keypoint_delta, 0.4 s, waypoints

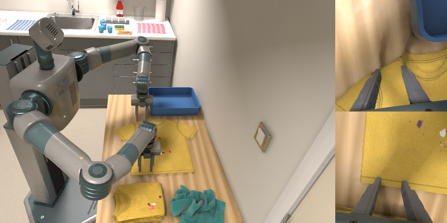R -29 983 806, 0 100 -1, 99 0 13, 45. L -82 984 1199, 0 100 1, 99 0 12, 45. Base. Camera 1798, 5 61 79, 100 -8 0

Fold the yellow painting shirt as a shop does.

R502520498501500501501499501 L500520495501500500501500500
